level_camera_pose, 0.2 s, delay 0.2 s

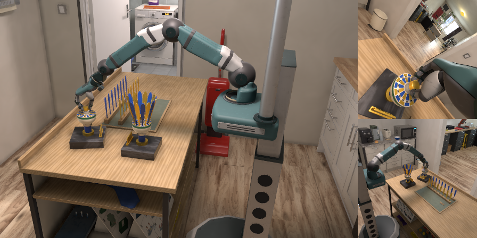R -426 698 1502, 0 100 10, -100 0 6, 16, tips 11 30 124, 25 61 125, 6 61 124. Base. Camera 882, 1 45 90, 100 -3 0
R393674625500600510400500506016t500500500i500500500m500500500 B500500500

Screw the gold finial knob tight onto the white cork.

R393674626498600493405500530001t510527490i497486494m500490496
